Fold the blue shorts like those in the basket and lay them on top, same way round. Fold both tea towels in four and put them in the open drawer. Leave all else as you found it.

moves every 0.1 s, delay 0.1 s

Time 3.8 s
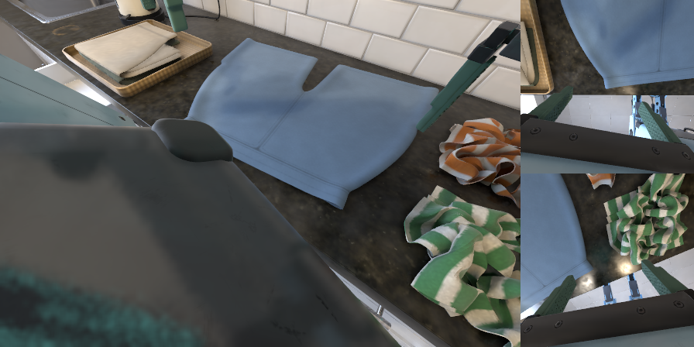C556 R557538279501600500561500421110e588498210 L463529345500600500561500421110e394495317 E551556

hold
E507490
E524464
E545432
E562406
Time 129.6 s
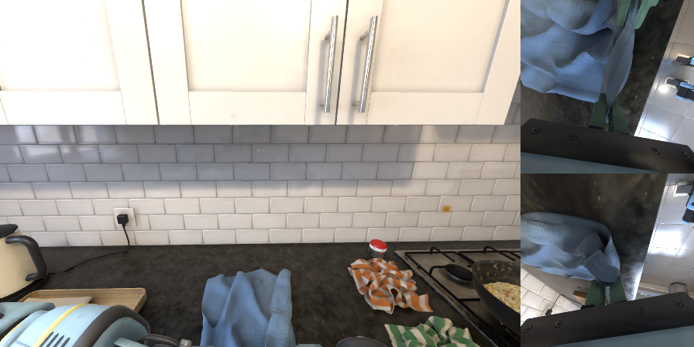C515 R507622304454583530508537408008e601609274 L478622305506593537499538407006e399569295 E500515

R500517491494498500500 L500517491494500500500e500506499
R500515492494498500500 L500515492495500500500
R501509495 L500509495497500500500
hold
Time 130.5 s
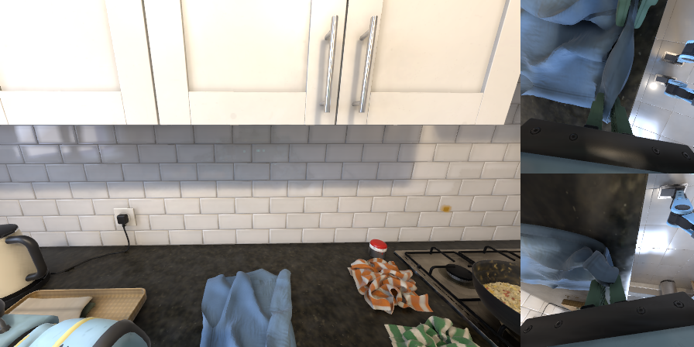C515 R507628300453585522510531405024e602612271 L478629300506595531499531405027e399572295 E500515

R499498494500501500517 L500498495499500500515
R500499496 L500497496
R500498497500500500514 L500497496500500500514
R501498498 L500497498
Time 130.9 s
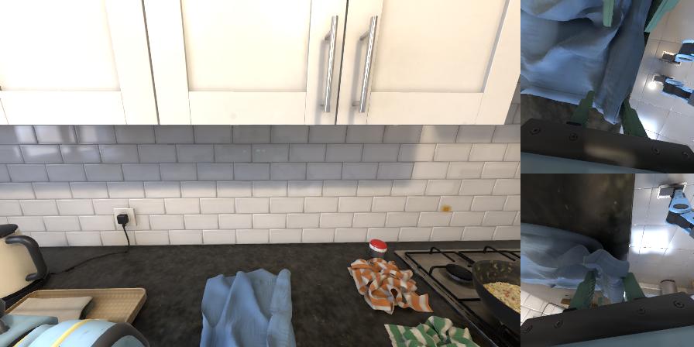C515 R507628298453585523510531405054e602612271 L478628298506595531500531405055e399571295 E500515

R501496499 L500496499
R502493500501500500500 L499493500501500500500
R503490501502500500500 L498490501502500500500
R504485502503500499500 L496485502502500500500
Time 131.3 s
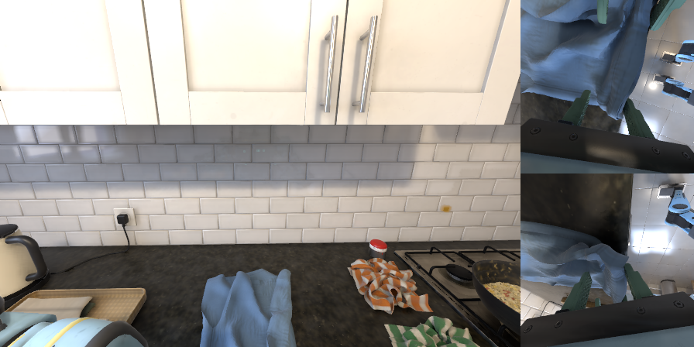C515 R508625298453585524510532406055e602611272 L478625298506595532499532405055e399570295 E500515

R505479503e502488511 L495479503502500500500
R506473504502500500500 L493473504502500501500
R507470506502500500500 L492470505502500501500
R508468507502500500500 L492468507502500500500
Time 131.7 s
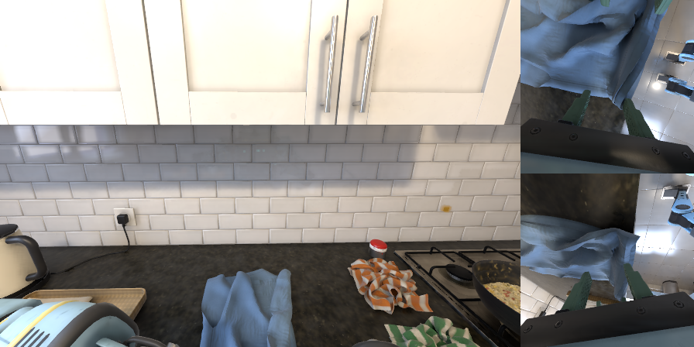C515 R511614300454584527510535407054e602605277 L475613300505594535499535406055e396563294 E500515

R508468507502500500500 L492469507502500500500
R505480504 L495480504
R501493501501500500500
hold
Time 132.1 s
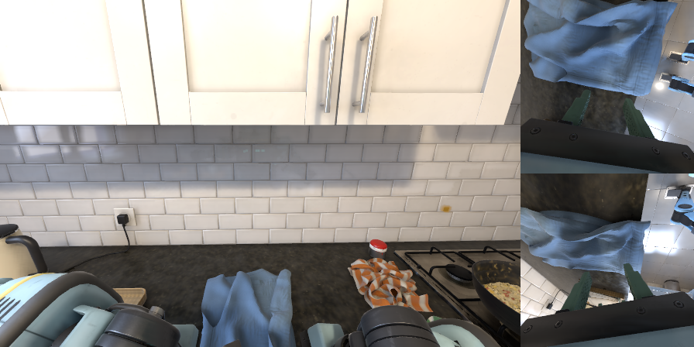C515 R513605301454584529510537408054e603601280 L473605302506593537499537407055e394558293 E500515

hold
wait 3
L500500500 E500502
E500519
E500548
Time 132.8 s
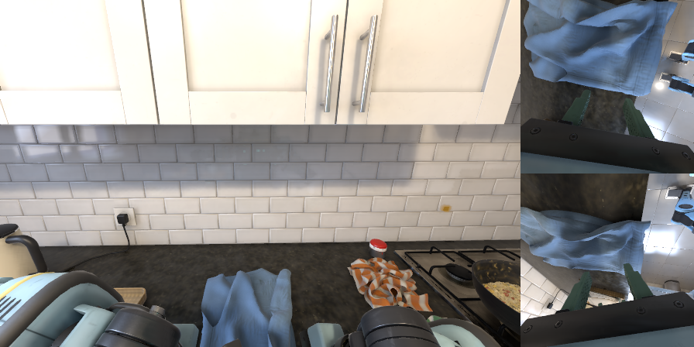C516 R513604301454584529510537408054e602601280 L473604302505593537499537407055e394557293 E500516

E500578
E500593
E500586
E500558
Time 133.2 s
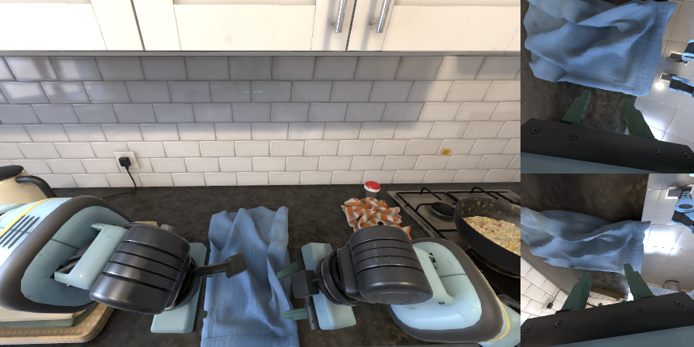C536 R513597302454584529509537408054e603593281 L473597303506593537499537407055e394550295 E500536

hold
hold
hold
hold
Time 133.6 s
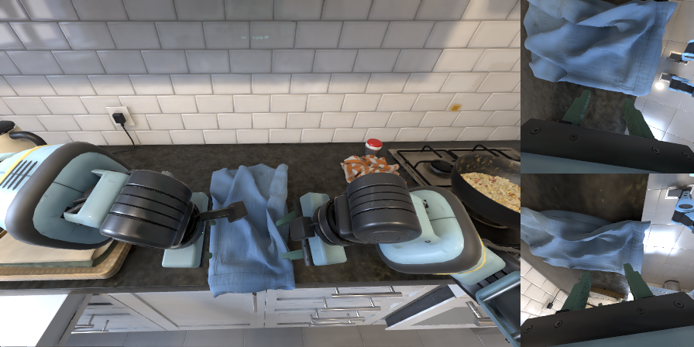C542 R513594303454584529509537408054e603591282 L473594304506593537499537407055e394547296 E500542

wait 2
R501501502502494495500 L502499510499495496503
R502501503504488491503 L505499519498491492505
R501501504504486489500 L507499523497489491500e496503498
R501501504504487489500 L507499523497489491503e498502499
